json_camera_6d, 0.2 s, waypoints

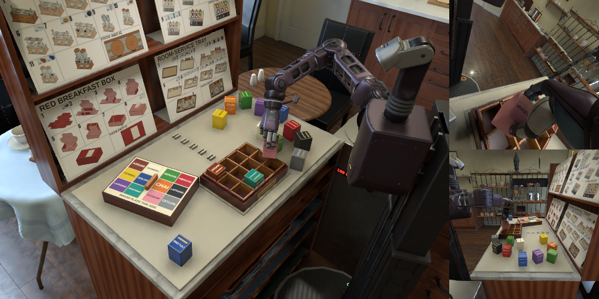R 168 -30 1340, -3 77 64, -20 62 -76, 47, tips 12 10 104, 19 69 105, 5 69 105, -9 35 47, -18 35 43. Base. Camera 994, 3 -77 -64
{"arm": {"position": [0.168, -0.030, 1.340], "rotation": [0.980, 0.146, -0.136, -0.198, 0.625, -0.755], "gripper": 0.047, "thumb": [0.012, 0.010, 0.104], "index": [0.019, 0.069, 0.105], "middle": [0.005, 0.069, 0.105], "ring": [-0.009, 0.035, 0.047], "little": [-0.018, 0.035, 0.043]}, "base": [0.000, 0.000, 0.000]}

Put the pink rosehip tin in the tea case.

{"arm": {"position": [0.165, -0.017, 1.324], "rotation": [0.994, -0.048, 0.098, 0.106, 0.640, -0.761], "gripper": 0.032, "thumb": [0.013, 0.032, 0.100], "index": [0.019, 0.058, 0.104], "middle": [0.005, 0.057, 0.103], "ring": [-0.009, 0.035, 0.047], "little": [-0.018, 0.034, 0.043]}, "base": [0.000, 0.000, 0.000]}
